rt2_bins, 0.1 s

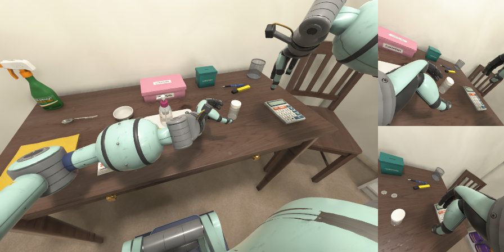R 475 -431 200, 0 0 -100, 73 -68 0, 56, tips 15 11 124, 24 82 126, 6 82 125, -10 40 66. L 456 -248 116, 1 -91 -42, -100 -1 0, 66, tips 15 -6 124, 24 -87 126, 6 -88 125, -10 -40 66. Camera 124 -22 448, 66 -20 -72, -28 -96 0

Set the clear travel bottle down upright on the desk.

0 128 128 128 128 128 128 105 128 128 128 128 128 128 128 128 128 128 128 128 128 128 128 128 128 128 78 128 128 128 128 128 128 128 128 128 128 128 128
